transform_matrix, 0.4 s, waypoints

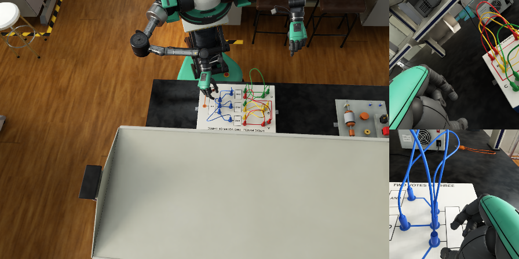R 587 -72 84, 34 37 -86, 77 -64 3, 18, tips 15 23 124, 15 70 125, 6 44 74, -10 41 66, -21 39 60. L 537 328 248, 25 0 -97, -94 23 -25, 18, tips 15 -23 124, 15 -70 126, 7 -44 74, -10 -40 66, -22 -39 59. Base. Camera 1331 -229 1396, -40 1 -92, 21 98 -8
right matrix: 0.541 0.768 0.343 0.587 0.675 -0.640 0.368 -0.072 0.502 0.033 -0.864 0.084; gripper: 0.018; thumb: 0.015 0.023 0.124; index: 0.015 0.070 0.125; middle: 0.006 0.044 0.074; ring: -0.010 0.041 0.066; little: -0.021 0.039 0.060
left matrix: -0.226 -0.941 0.253 0.537 -0.972 0.234 0.001 0.328 -0.060 -0.246 -0.967 0.248; gripper: 0.018; thumb: 0.015 -0.023 0.124; index: 0.015 -0.070 0.126; middle: 0.007 -0.044 0.074; ring: -0.010 -0.040 0.066; little: -0.022 -0.039 0.059
base: 0.000 0.000 0.000

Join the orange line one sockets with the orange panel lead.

right matrix: 0.541 0.768 0.344 0.586 0.674 -0.640 0.369 -0.073 0.503 0.032 -0.863 0.084; gripper: 0.019; thumb: 0.015 0.024 0.124; middle: 0.006 0.044 0.075; little: -0.021 0.039 0.059
left matrix: -0.226 -0.940 0.254 0.537 -0.972 0.234 0.003 0.326 -0.062 -0.246 -0.967 0.249; middle: 0.006 -0.043 0.074; little: -0.021 -0.040 0.059
base: -0.005 -0.036 0.006
